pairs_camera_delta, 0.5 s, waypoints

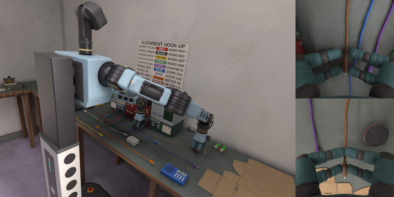R 294 313 947, -10 94 33, 61 -20 77, 0, tips 19 -5 107, 19 6 107, -19 11 107, -19 -11 107. L -66 230 1209, -10 94 32, -57 21 -80, 12, tips 19 15 107, 19 -13 107, -19 -14 107, -19 13 107. Base. Camera 1403, 10 -94 -32

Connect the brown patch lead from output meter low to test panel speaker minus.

R: position x=+0 y=+0 z=+0 rotation rx=+0.1 ry=+0.0 rz=-0.3 thumb thumb_x=+0 thumb_y=+6 thumb_z=-5 index index_x=+0 index_y=-12 index_z=-10 middle middle_x=+0 middle_y=-12 middle_z=-9 ring ring_x=+0 ring_y=+13 ring_z=-9 | L: position x=-2 y=+19 z=+6 rotation rx=+0.1 ry=-0.2 rz=-0.2 grip=+2 thumb thumb_x=+0 thumb_y=+0 thumb_z=+2 index index_x=+0 index_y=-2 index_z=+3 middle middle_x=+0 middle_y=-2 middle_z=+3 ring ring_x=+0 ring_y=+3 ring_z=+3 | base forward=+0 left=+0 turn_left=+0.0
